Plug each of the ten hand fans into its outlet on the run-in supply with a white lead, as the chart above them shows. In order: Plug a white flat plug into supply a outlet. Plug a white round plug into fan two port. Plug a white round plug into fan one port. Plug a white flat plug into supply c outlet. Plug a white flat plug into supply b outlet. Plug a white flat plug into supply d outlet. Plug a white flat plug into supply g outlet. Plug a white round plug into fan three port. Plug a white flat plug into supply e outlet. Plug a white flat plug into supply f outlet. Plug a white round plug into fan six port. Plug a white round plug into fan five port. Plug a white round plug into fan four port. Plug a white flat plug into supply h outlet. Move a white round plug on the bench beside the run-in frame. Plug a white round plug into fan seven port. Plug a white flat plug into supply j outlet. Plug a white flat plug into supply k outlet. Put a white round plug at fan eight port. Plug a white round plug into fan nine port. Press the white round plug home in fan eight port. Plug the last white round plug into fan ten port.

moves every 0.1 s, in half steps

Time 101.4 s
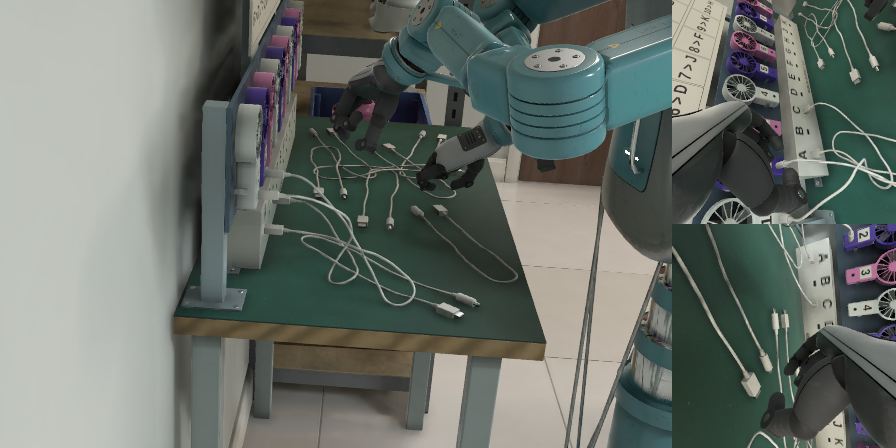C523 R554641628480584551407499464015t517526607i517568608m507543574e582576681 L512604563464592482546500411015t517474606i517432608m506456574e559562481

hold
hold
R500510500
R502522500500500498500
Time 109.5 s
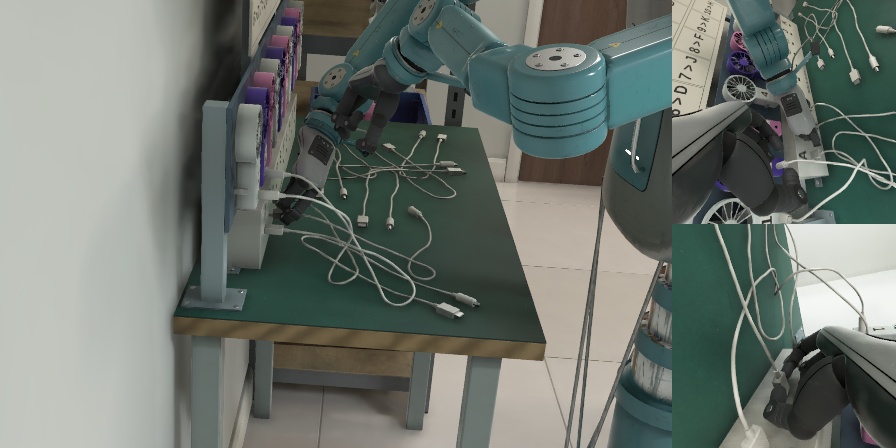C523 R488641589444583499503501400005t519532606i519560607m507545563e556553644 L512604563464592481546500411015t517474606i517432608m506456574e559562481

R481498504t501520489i502481488e499508494
R479500504t501522487i504479486
R474500505t500522487
hold
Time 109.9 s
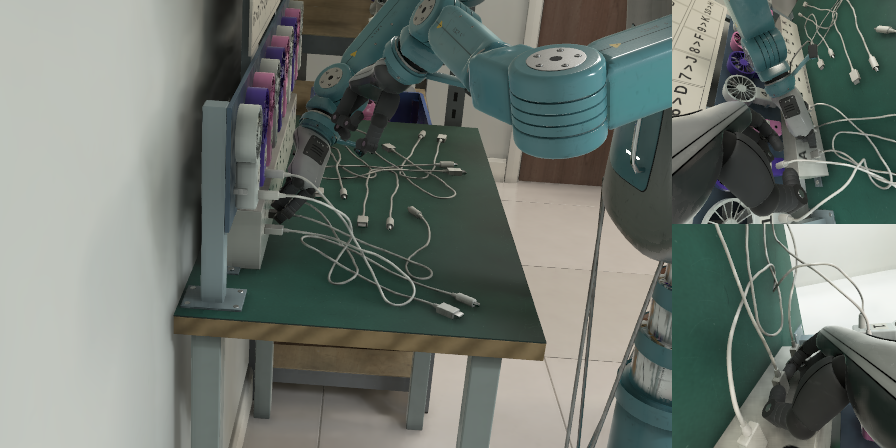C523 R487641589444583499503501400005t520532606i518560607m507545563e556554643 L512604563464592482546500411015t517474606i517432608m506456574e559562481

Rt500522487i504480487
hold
hold
R487498503t500512494i502489494
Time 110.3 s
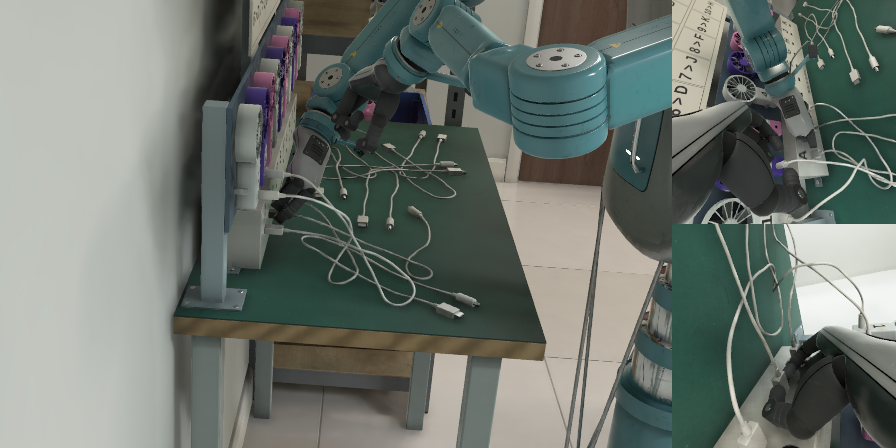C523 R487641589444583499503501400005t520532606i519560607m507545563e556554643 L512604563464592482546500411015t517474606i517432608m506456574e559562481

R489500504t499500500i500499500
R493500503t500499500i500501500
R500498502t499498500i499502500
R510492500t499497500i499502500
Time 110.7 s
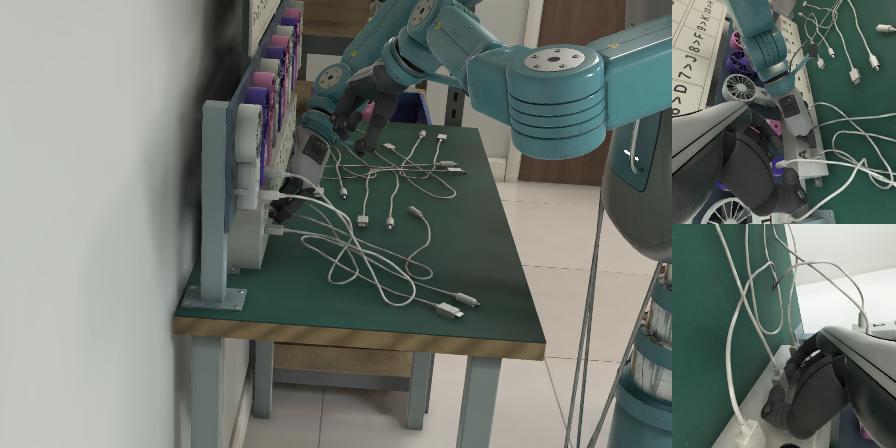C523 R486641589443582499503501400007t520531606i518562608m507545563e556554643 L512604563464592482546500411015t517474606i517432608m506456574e559562481

R518484500t499497500i499503500
R533480501t498494501i499506500m500499504
R546478506t498496500m500499506
R556478523500506498500t498498500m500500506
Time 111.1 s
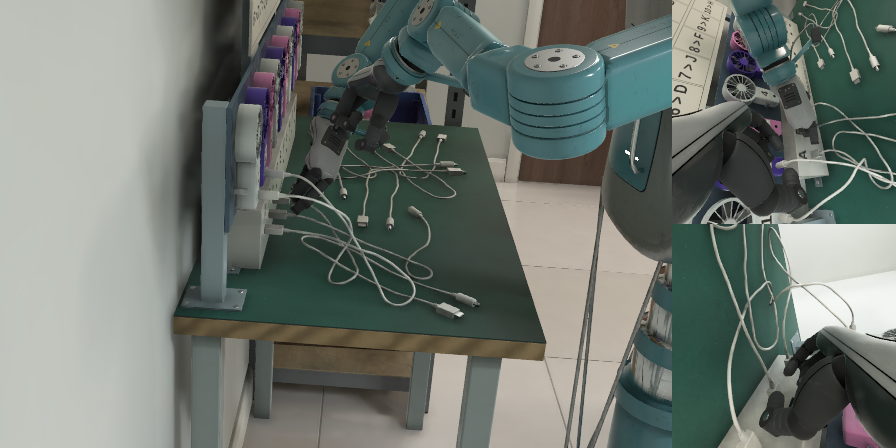C523 R494637590443582500502501400015t518525607i517567608m507544567e556549651 L512604563464592482546500411015t517474606i517432608m506456574e559562481

R567482541499512496500m500500506
R572488557499514494500m500500505
R570492564499516494500m500499504
R570492564499516494500e546494582
